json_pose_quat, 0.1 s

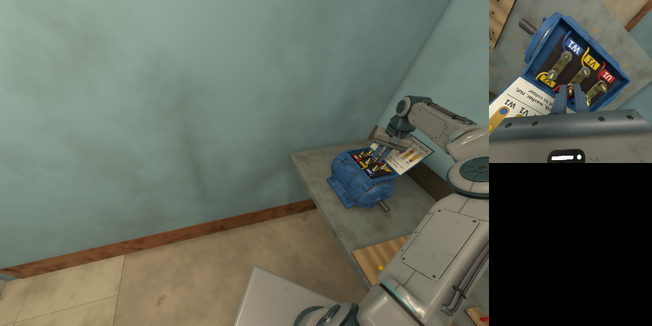R 704 -107 207, 0 0 -100, 16 99 0, 12. Base. Camera -2 181 748, 64 26 -73, 38 -92 0
{"arm": {"position": [0.704, -0.107, 0.207], "rotation": [0.001, 0.081, 0.997, 0.000], "gripper": 0.012}, "base": [0.000, 0.000, 0.000]}

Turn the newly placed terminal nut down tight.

{"arm": {"rotation": [0.001, 0.189, 0.982, 0.000], "gripper": 0.000}}
